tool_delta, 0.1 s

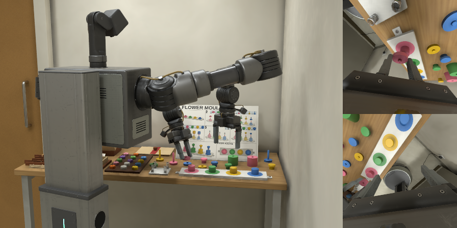R 232 403 1597, 0 100 0, 65 0 -76, 110. L 63 490 1706, 29 90 -32, 73 1 68, 39. Base. Camera 574, 0 17 99, 100 1 0

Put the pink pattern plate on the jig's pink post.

R500499500 L484510516496500494495 B500500500
